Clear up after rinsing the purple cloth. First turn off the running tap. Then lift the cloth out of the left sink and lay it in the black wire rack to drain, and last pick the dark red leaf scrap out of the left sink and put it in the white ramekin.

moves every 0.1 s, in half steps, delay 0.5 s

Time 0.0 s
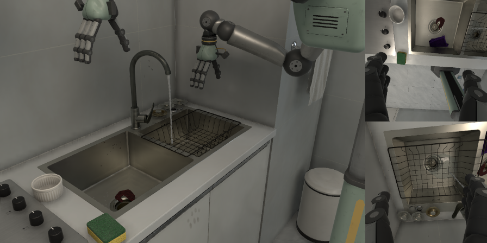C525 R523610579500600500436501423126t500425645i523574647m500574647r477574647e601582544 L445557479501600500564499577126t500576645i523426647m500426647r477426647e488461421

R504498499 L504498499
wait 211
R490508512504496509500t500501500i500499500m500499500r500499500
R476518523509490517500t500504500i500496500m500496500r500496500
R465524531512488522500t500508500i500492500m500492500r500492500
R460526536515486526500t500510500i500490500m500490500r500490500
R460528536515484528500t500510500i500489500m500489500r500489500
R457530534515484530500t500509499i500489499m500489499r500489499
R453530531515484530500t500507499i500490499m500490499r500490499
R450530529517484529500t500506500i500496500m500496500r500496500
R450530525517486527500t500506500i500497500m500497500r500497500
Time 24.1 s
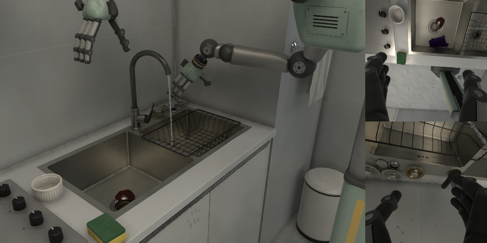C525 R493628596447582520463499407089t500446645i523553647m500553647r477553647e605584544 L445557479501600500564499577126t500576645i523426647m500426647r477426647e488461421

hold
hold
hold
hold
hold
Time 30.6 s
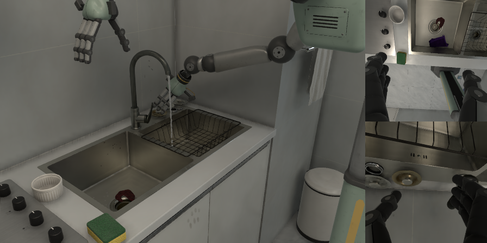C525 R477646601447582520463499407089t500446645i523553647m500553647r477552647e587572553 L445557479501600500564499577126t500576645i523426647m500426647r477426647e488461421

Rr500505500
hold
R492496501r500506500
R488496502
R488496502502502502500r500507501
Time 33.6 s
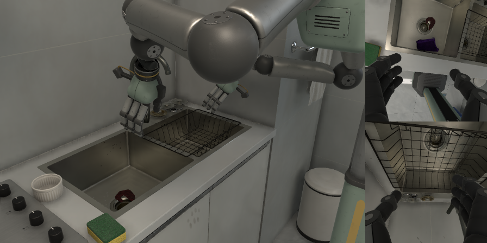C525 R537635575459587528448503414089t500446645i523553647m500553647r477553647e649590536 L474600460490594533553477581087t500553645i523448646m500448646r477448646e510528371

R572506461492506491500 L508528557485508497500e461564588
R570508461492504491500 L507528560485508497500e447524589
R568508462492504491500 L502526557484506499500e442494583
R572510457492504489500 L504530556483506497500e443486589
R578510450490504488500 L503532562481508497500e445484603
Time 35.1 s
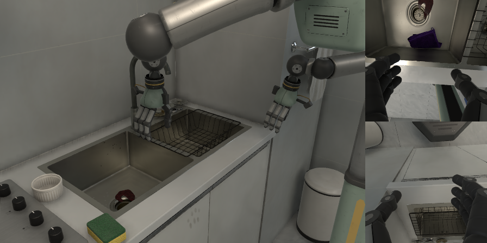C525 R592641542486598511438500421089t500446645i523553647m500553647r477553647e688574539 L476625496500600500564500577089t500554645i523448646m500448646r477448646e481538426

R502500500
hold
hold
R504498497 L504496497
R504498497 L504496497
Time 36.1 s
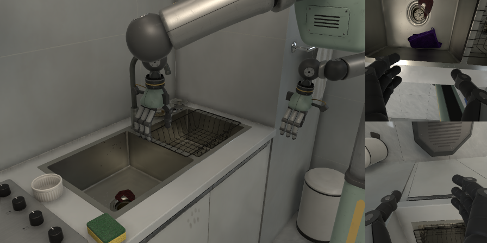C525 R604643535493600505436500423089t500446645i523553647m500553647r477553647e694570535 L476624496500600500564500577089t500554645i523448646m500448646r477448646e482538426

R502524500e498528502 L502522500e498526502
R502534500e498536502 L500532500e500536502
R502542500e499542496 L502542500e500542502
R502550500e499546484 L502550500e500546502
R502552500e499546482 L502550500e500546502
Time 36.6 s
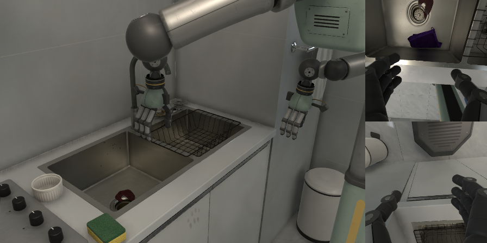C525 R604644534493600505437500423089t500446645i523553647m500553647r477553647e694570535 L477625496500600500564500577089t500554645i523448646m500448646r477448646e481538426

R502548500e498544488 L502548498e500546502
R502544500e499542496 L502544500e500544502
R502542500e498542500 L502540500e500544502
R502540500e499544504 L504538499e500542500
R500538500e498544502 L504538499e500542500
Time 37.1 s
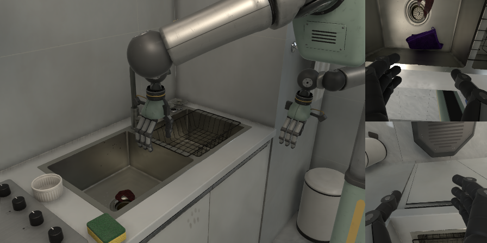C525 R604656535493600505436500423089t500446645i523553647m500553647r477553647e694582533 L477637496500600500564500577089t500554645i523448646m500448646r477448646e482550426

R502540500e500542498 L502540500e500542502
R502540500e500542500 L502538500e500542502
R502540498e498544502 L502540500e500542502
R500542500e498544500 L502542500e500542502
R502542500e500544498 L502542500e500542502
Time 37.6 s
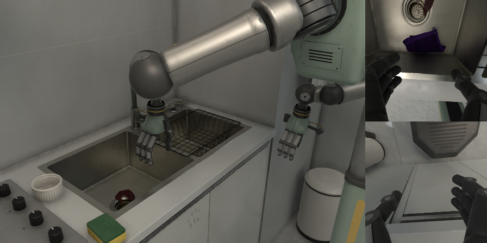C525 R604668535493600506436500423089t500446645i523553647m500553647r477553647e694594533 L477649496500600500564500577089t500554645i523448646m500448646r477448646e482562426

R502540500e500544500 L502538500e500542502
R502542498e500544500 L502540500e500544502
R502542500e498544500 L502542500e500544502
R502542500e500544498 L502542500e500544502
R500542500e500544498 L502542498e500544500
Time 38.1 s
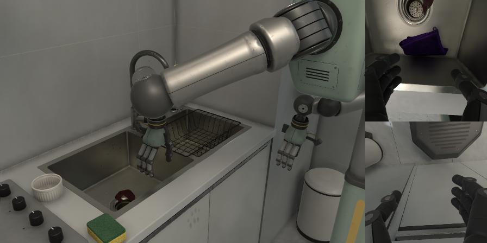C525 R604678535493600506436500423089t500446645i523553647m500553647r477553647e694603533 L477659496500600500564500577089t500554645i523448646m500448646r477448646e482571426

R502542500e498544500 L502540498e500542500
R502536500e500542510 L502534500e498540500
R502528498e500538520 L502526500e498536502
R502514500e499524516 L500514500e498522502
Re498510500
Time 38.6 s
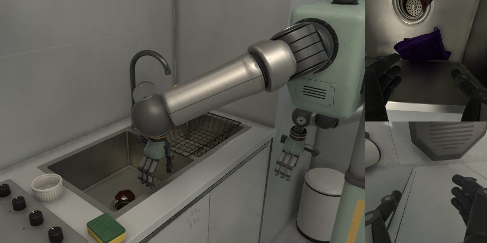C525 R604691534493600505436500423089t500446645i523553647m500553647r477553647e694617533 L477672496500600500564500577089t500554645i523448646m500448646r477448646e482585426

hold
hold
hold
R500502500 L502504500i500501500m500501500r500501500
L500530500t500496500i500504500m500504500r500504500e499500506
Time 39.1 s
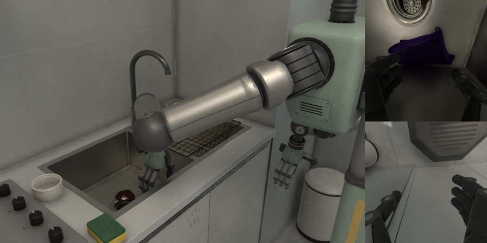C525 R604698535493600505436500423089t500446645i523553647m500553647r477553647e694625536 L477679496500600500564500577089t500554645i523448646m500448646r477448646e481592426

L498556498t500495500i500506500m500506500r500506500e496496513
L498568498e498502514
L500568498i500506500m500506500r500506500e504514513
L500560500t500498500i500505500m500505500r500505500
L500552500t500498500i500505500m500505500r500505500
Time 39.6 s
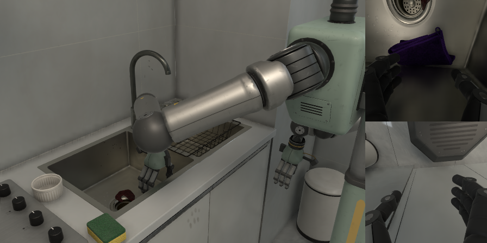C525 R604698534493600505436500423089t500446645i523553647m500553647r477553647e694625536 L477679496500600500564500577089t500554645i523448646m500448646r477448646e481592426

L502546498t500497499i500505500m500505500r500505500
L502538500t500496499i500505500m500505500r500505500
L502522500t500496500i500505500m500505500r500505500
L504510499t500496500i500505500m500505500r500505500
Lt500495501i500505501m500505501r500505501
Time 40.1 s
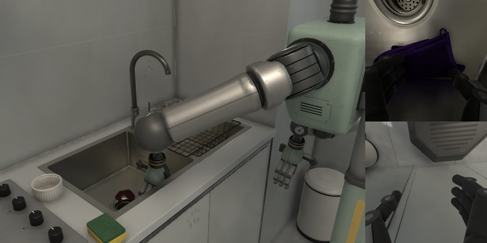C525 R604698535493600505436500423089t500446645i523553647m500553647r477553647e694625536 L476696496500600500564500577077t500550645i523455646m500455646r477455646e482594429

Lt500495501m500505501r500505501
Lt500495500i500505500m500505501r500505501
Lt500495500i500505500
Lt500495499i500505500m500505500r500505500
Lt500495500i500505500m500505500r500505500
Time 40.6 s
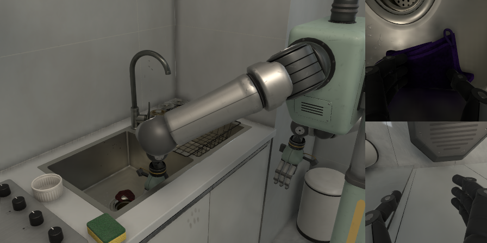C525 R604698534493600506436500423089t500446645i523553647m500553647r477553647e693625536 L476703495499600499564502577069t500546645i523460646m500459646r477459646e483598431

Lt500495500i500505500
L506508501t500495500i500505500m500505500r500505500
Lt500495500i500505500
Lt500495500i500505500m500504501r500505501
Lt500495500i500505500m500504501
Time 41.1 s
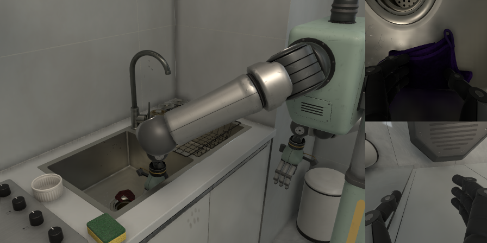C525 R604698534493600505436500423089t500446645i523553647m500553647r477553647e693625535 L475703495498600499564502577060t500540645i523464646m500462646r477462646e483598432

Lt500495500i500505500m500504501r500504501
Lt500495500m500504500r500505500
Lt500495500i500505500m500505500r500505500
Lt500495500i500505500r500505500
Lt500494499r500505500
